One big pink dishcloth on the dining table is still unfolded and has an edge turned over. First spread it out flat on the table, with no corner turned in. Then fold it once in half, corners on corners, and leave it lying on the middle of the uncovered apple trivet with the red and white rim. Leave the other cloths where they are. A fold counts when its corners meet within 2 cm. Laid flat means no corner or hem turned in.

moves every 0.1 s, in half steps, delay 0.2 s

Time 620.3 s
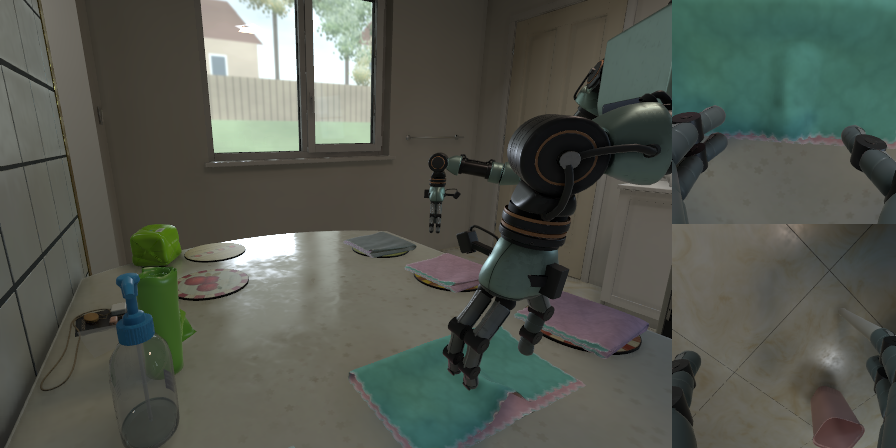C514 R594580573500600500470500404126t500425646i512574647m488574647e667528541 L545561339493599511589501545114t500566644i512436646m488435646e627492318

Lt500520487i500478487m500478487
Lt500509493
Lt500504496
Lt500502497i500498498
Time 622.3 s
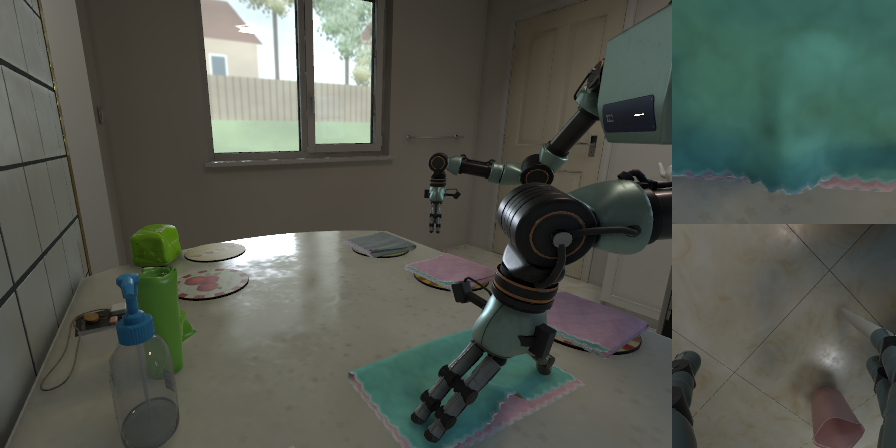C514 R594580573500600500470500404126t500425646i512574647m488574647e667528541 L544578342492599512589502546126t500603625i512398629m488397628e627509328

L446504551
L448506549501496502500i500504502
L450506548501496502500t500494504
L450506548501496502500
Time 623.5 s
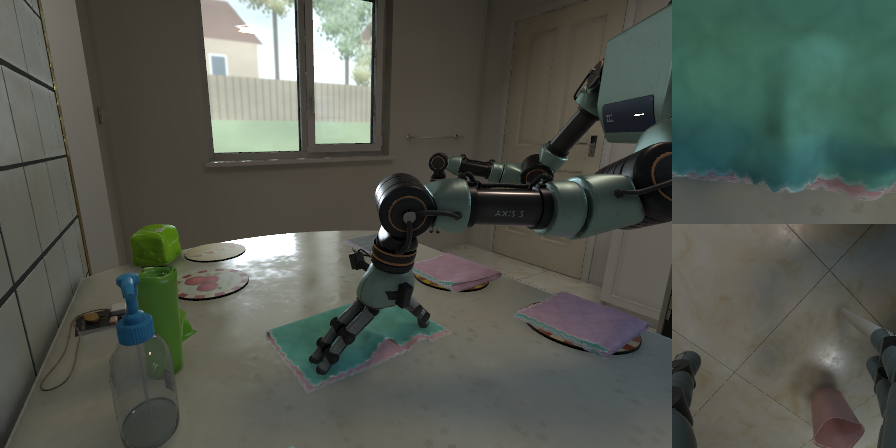C514 R594580573500600500470500404126t500425646i512574647m488574647e667528541 L511578372487598516584502554126t500601626i512401631m488400630e598515364

L453506552508494506500
L453504552509494508500
L455504547509496508500t500496503m500503502
L474504531t500496504i500501501
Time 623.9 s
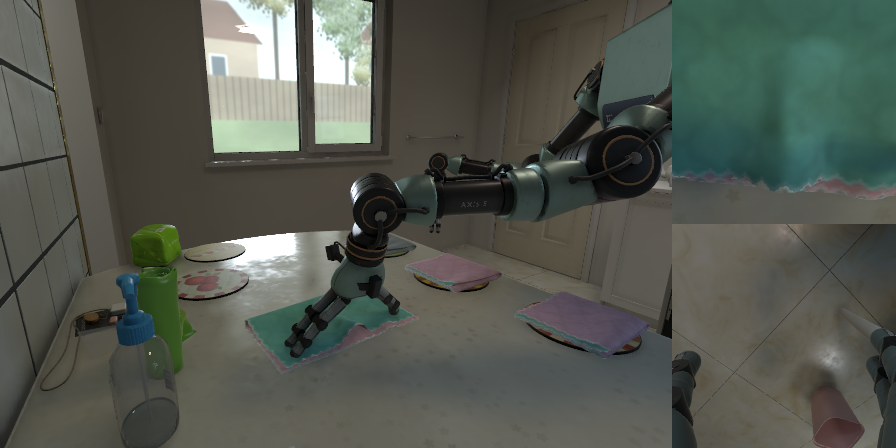C514 R594580573500600500470500404126t500425646i512574647m488574647e667528541 L501578381483596520582503557126t500602626i512401631m488398629e591510372

Lt500495504m500504503
L502506501t500496503m500502502
hold
Lt500497502i500499499m500502501
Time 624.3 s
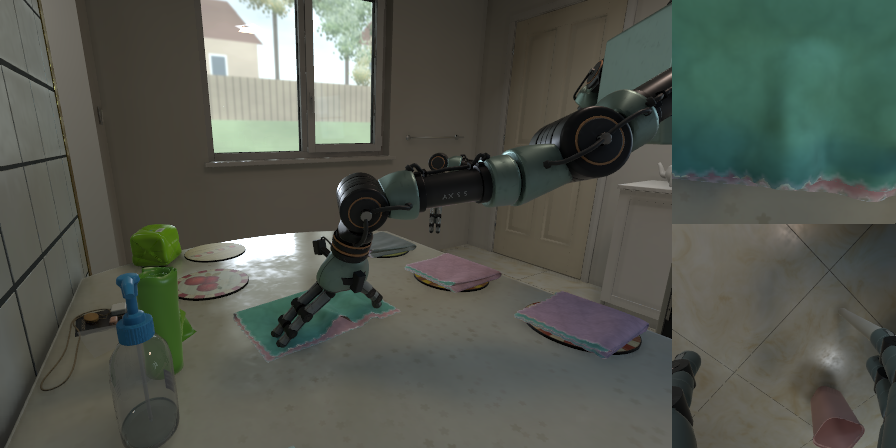C514 R594580573500600500470500404126t500425646i512574647m488574647e667528541 L496578387480595523582503558126t500601626i512402632m488399630e585503377

hold
R500500500 Lt500497503m500502502
R499504498e498506499 L504504501e504512499
R501510498e498512499 Lt500497503m500501501e505520496
R501516498e498518499 Le505526496
R500518500e498520501 Le507530496
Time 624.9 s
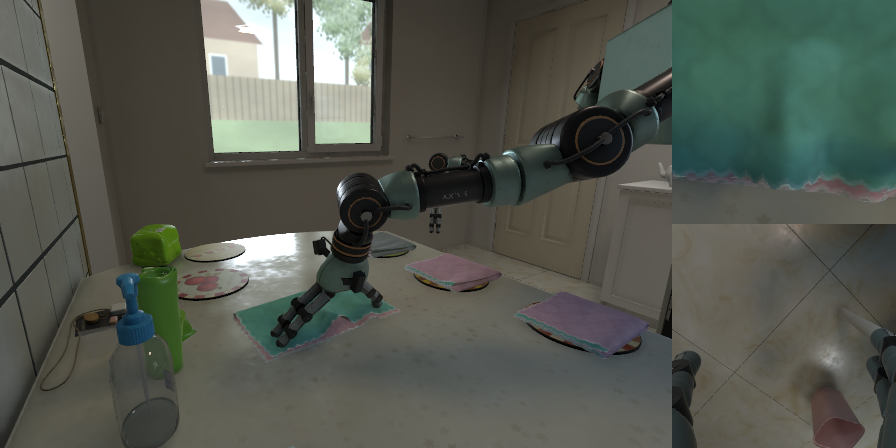C514 R594581573500600500470500404126t500425646i512574647m488574647e667528541 L496578387480595523582503558126t500601626i512401631m488399630e586504377

R500522500e496524501 Le507534494
R502526499e498528501 Le507538494
R502532499e498532501 Le507540494
R502534499e498536499 Le504542493
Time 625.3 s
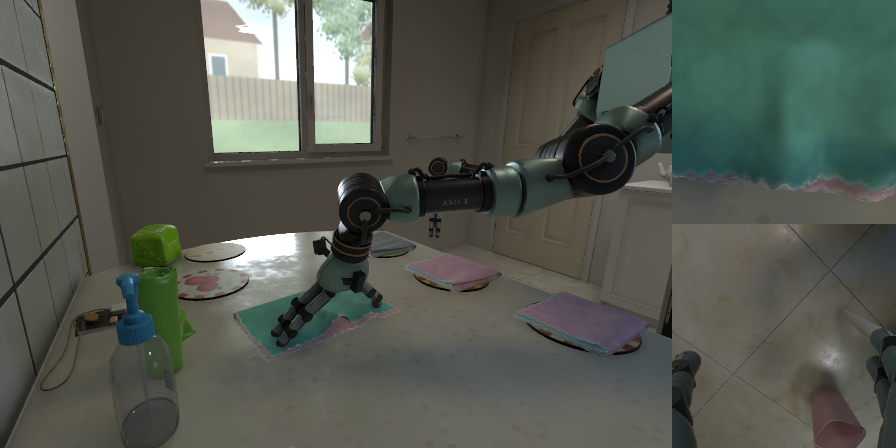C514 R594586573500600500470500404126t500425646i512574647m488574647e667534540 L496578387480595523582503558126t500601627i512401631m488399629e587512376

R500538500e496540499 Lt500498501e504544493
R500538500e496540499 Le502544493
R500540500e498540499 Le502542493
R502542499e498542499 Lt500498502e501540496
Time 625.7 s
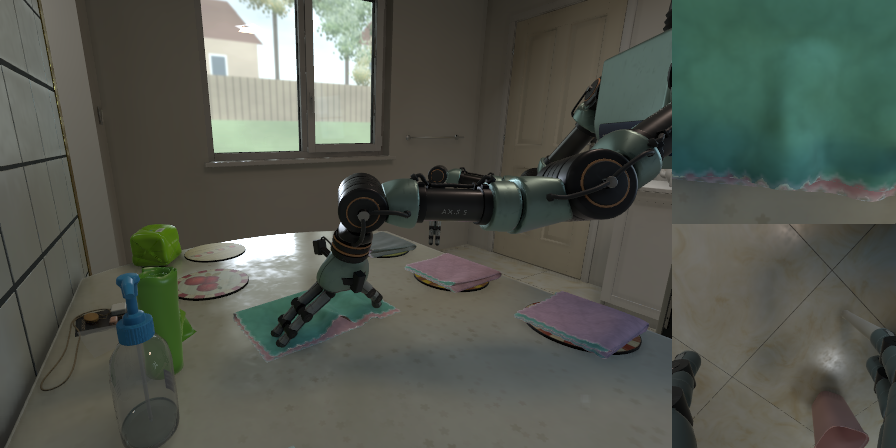C514 R594594573500600500470500405126t500425646i512574647m488574647e667543541 L496578387480595523582503558126t500601626i512401631m488399629e588521374

R502544499e498542499 Le499540496
R501544498e498542499 Le499538496
R499544498e497542497 Lt500497503m500503502e497538497
R500542500e498540499 Li500501501e497536497
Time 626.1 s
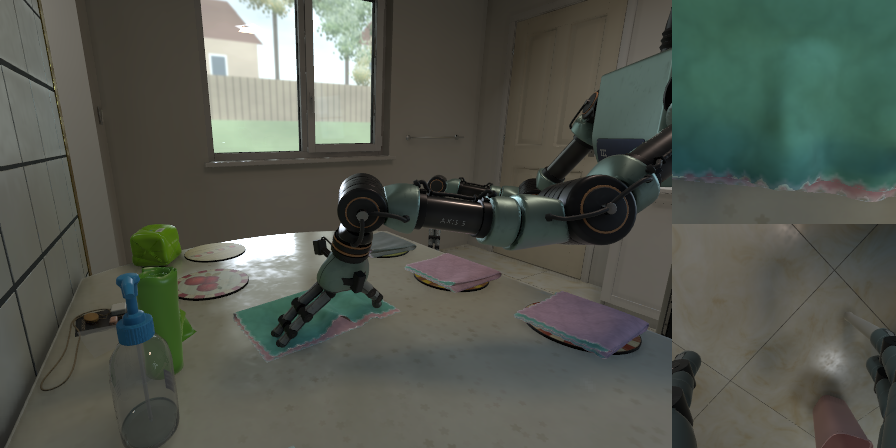C514 R594603573500600500470500405126t500425646i512574647m488574647e667552540 L496578387480595523582503558126t500601626i512401631m488399629e587529373

R500542500e498542499 Le497536497
R502540499e498542501 Le495534497
R502538499e498542501 Lt500498502i500499500m500501501e495534497
R502534499e498540501 Li500499499e496532499
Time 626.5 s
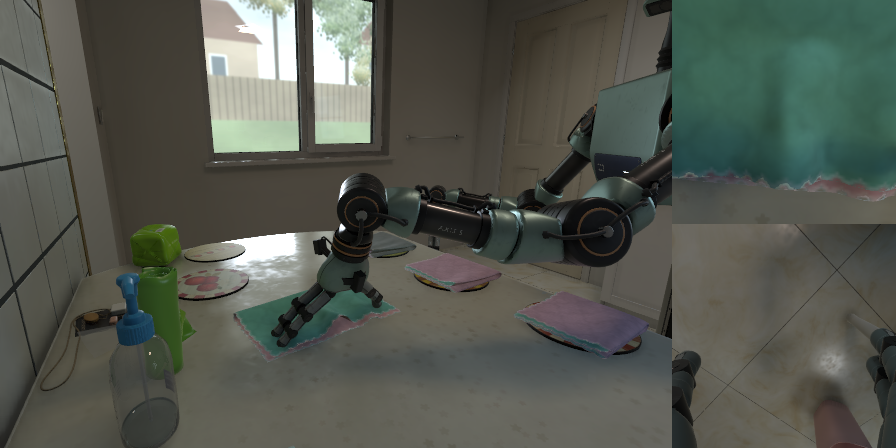C514 R594613573500600500470500405126t500425646i512574647m488574647e667561540 L496578387480595523582503558126t500601627i512402631m488400630e586536372

R500530500e496538501 L502506499t500498501e494532500
R500528500e496536501 Lt500497502i500501500e496528499
R500524500e498528501 Le496522499
R502520499e498520499 Le498518501
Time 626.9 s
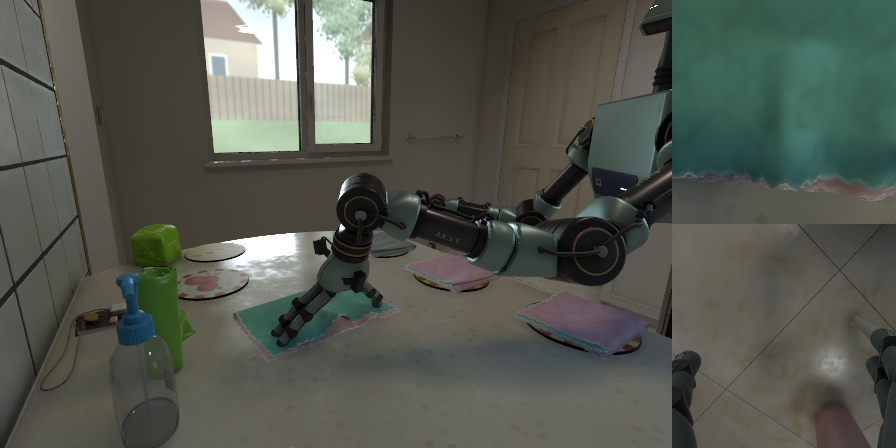C514 R594620573500600500470500404126t500425646i512574647m488574647e667569541 L496578387480595523582503558126t500601626i512401631m488399630e585542372

R502516499e498516499 Lt500498502e498514501
R502512499e498512499 L501506498i500499499
hold
Lm500501501
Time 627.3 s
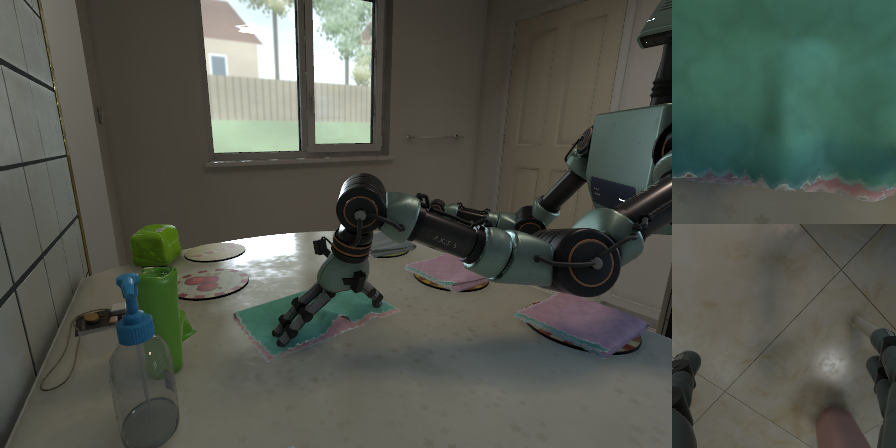C514 R594624573500600500470500404126t500425646i512574647m488574647e667572541 L496578387480595523582503558126t500601626i512402631m488399629e584544372

R499500498 Lt500498502i500498499
hold
hold
Li500501501m500503502
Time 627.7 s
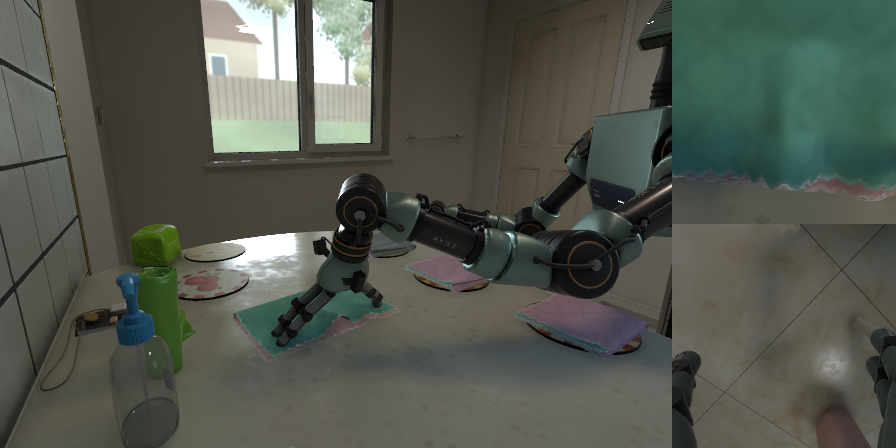C514 R594625573500600500470500404126t500425646i512574647m488574647e667573540 L496578387480595523582503558126t500601626i512400630m488398629e584545372

L497506505501498502500t500496503i500502501
L481508520506496507500
L467508537511496509500m500503502
L461508545512496511500t500497503m500502502
L460508547512494511500t500498502i500499499m500501501
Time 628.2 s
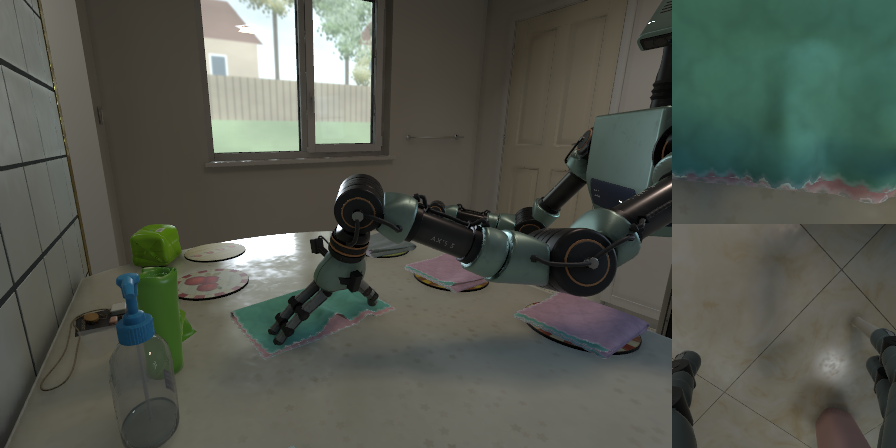C514 R594625573500600500470500404126t500425646i512574647m488574647e667573540 L493578391477593527580503559126t500601626i512402631m488400630e583543374

L460508547514494513500
L460508547517496514500
L461508545517498516500
L462508547518500518500
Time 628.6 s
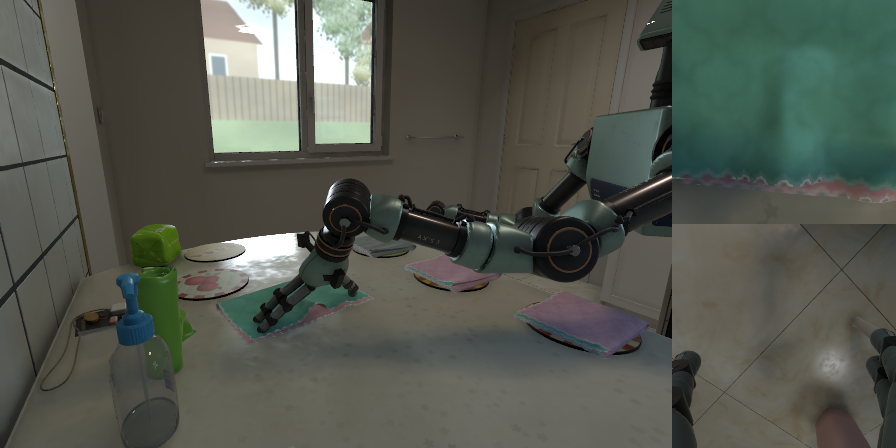C514 R594625573500600500470500404126t500425646i512574647m488574647e667573540 L485577400469589534578503562126t500602626i512402632m488398629e581541378

L462508547520500519500
L463508544523500520500
L465508544523500522500
L469508543523500522500
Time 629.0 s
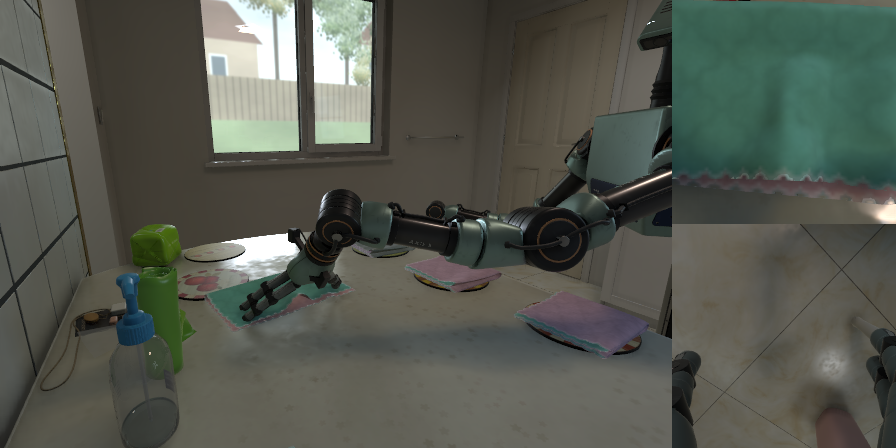C514 R594625573500600500470500404126t500425646i512574647m488574647e667573540 L475577411458577547578504563126t500602626i512402632m488398629e579537382

L473508541525502522500
L479508533523502520500
L489510518512500513500
hold
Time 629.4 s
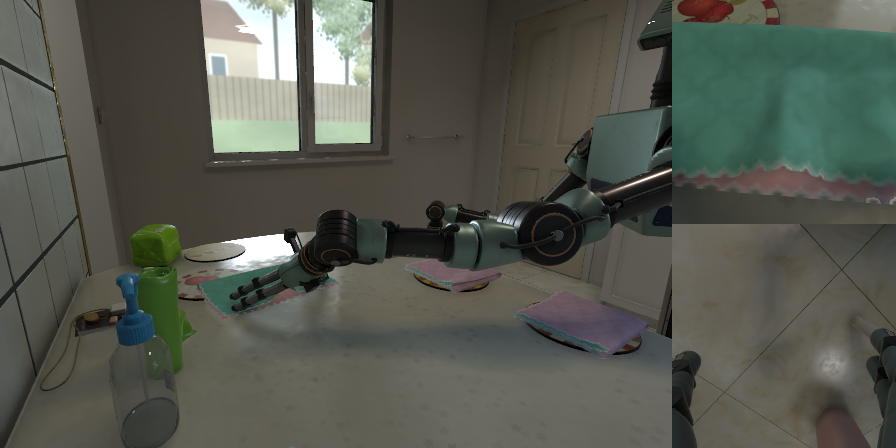C514 R594625573500600500470500404126t500425646i512574647m488574647e667573540 L468576419448561560578505562126t500601626i512402632m488398629e578536384

Li500498499
hold
L502502499
L502476499t500497503i500501501m500503502
L502456499t500496503
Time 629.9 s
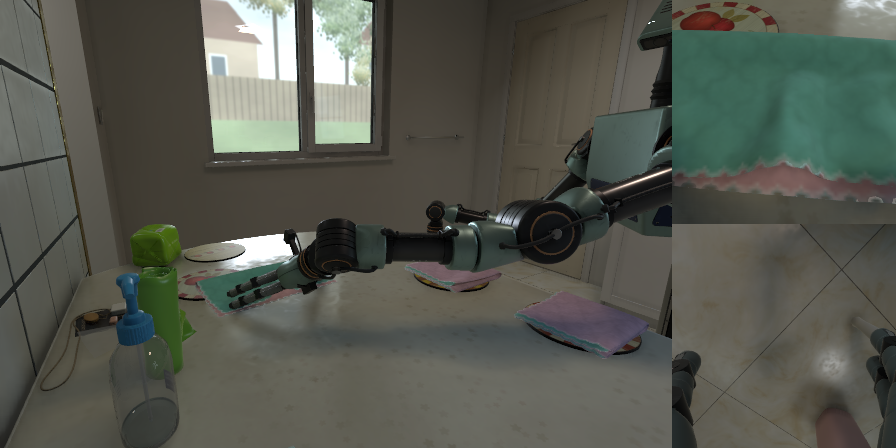C514 R594625573500600500470500404126t500425646i512574647m488574647e667573540 L468576420447559561578505563126t500601626i512400631m488398629e578536384

L504462499t500500499i500499499m500499500
L506482498t500501499m500499499
hold
hold
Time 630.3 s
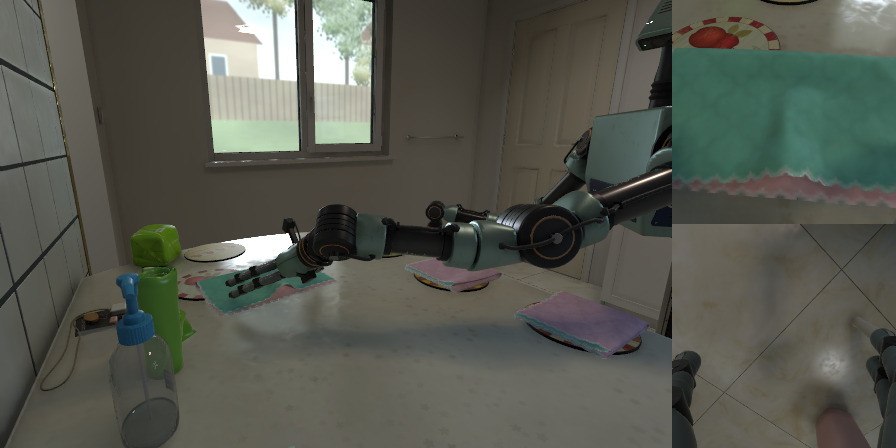C514 R594625573500600500470500404126t500425646i512574647m488574647e667573540 L468570420447559561578506563126t500599628i512401631m488400630e579537383

hold
L506486505497490490500t500497503i500504502m500504502
L509476510495478483500t500488510i500513508m500512508
L511472517492472481500t500488510i500513508m500513508
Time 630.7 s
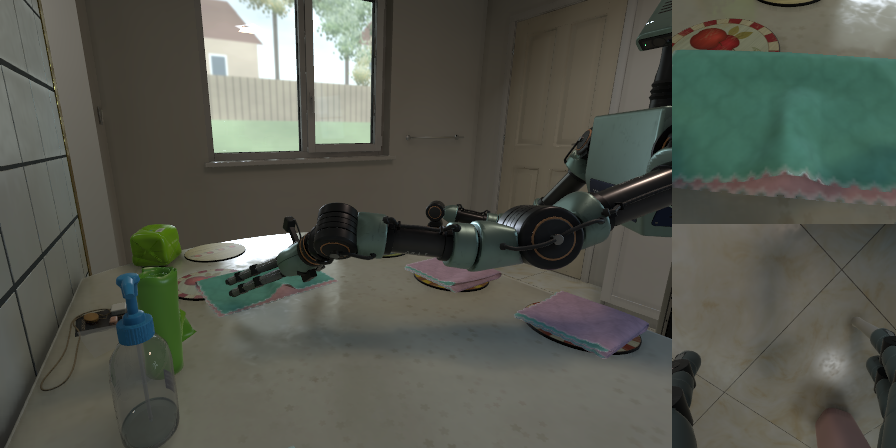C514 R594625573500600500470500404126t500425646i512574647m488574647e667573540 L468569420447561559576504565126t500599628i512401631m488402631e579538383

L512478519492470481500t500487510i500512508m500511508
L510480520493470483500t500488508i500512508m500512507
L511482522495470485500t500487508i500511508m500512508
L513482523494468485500t500488506i500512506m500513506
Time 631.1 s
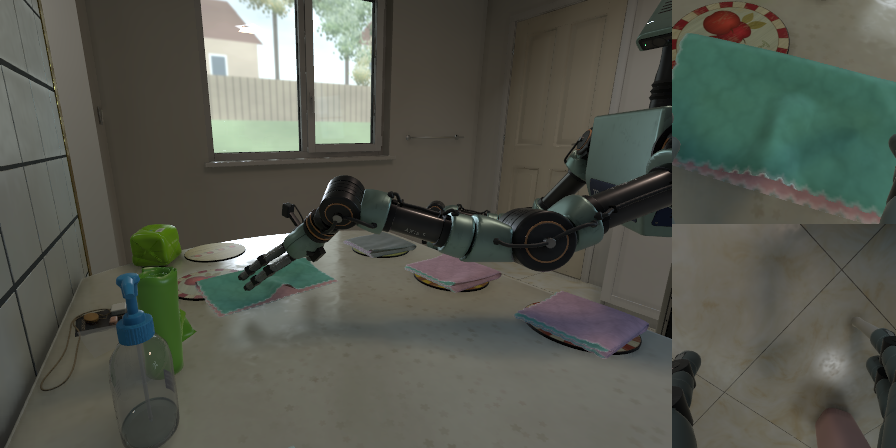C514 R594625573500600500470500404126t500425646i512574647m488574647e667573540 L470565424444571544561499580126t500584640i512416641m488416641e580540389

L513484523494466485500t500490503i500513503m500512503
L514486525494466487500t500493501i500514501m500512501
L516488525493468490500i500512500m500512500
L516490525493466492500t500497500i500512500m500512500
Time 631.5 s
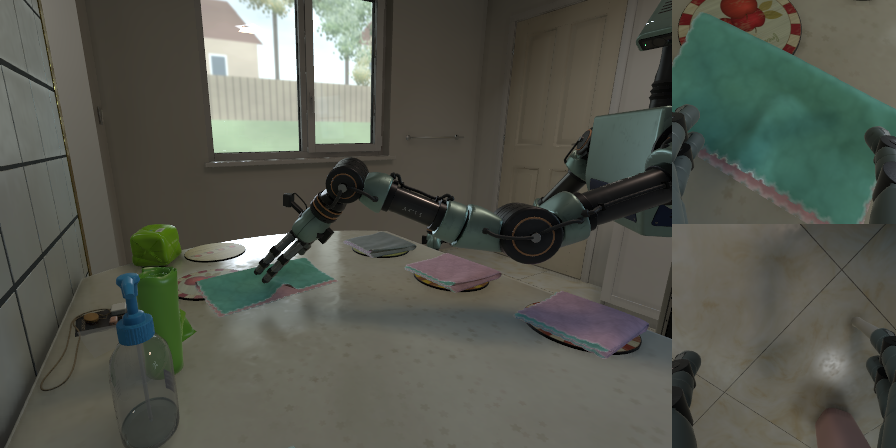C514 R594625573500600500470500404126t500425646i512574647m488574647e667573540 L472562428444578527540497592121t500571646i512433647m488432647e580539397

L516492525494466493500t500493500i500512500m500512500
L517494522494466495500t500490500i500512500m500512500
L519494522493466496500t500490499i500505500m500505500
L521496521493466498500t500491499i500505500m500505500
